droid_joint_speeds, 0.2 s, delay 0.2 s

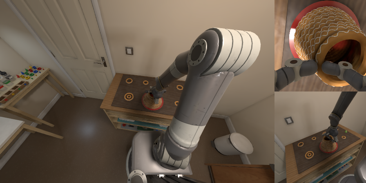R joints 16 19 16 134 -21 20 7, 494 -10 152, 20 0 -98, 98 1 20, 6, tips 0 -17 158, 30 112 168, 0 13 160, -30 108 170. Torso joints 861. Base. Camera 15 156 872, 61 0 -79, 0 -100 0

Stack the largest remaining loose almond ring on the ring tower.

[0.01, -0.01, 0.01, 0.00, 0.00, 0.01, -0.01, 0.95, 0.000, -0.015, 0.005, 0.000, 0.000, 0.000, 0.000, 0.020, 0.006, 0.000, -0.009, 0.010, 0.000, 0.000, 0.000, 0.00]
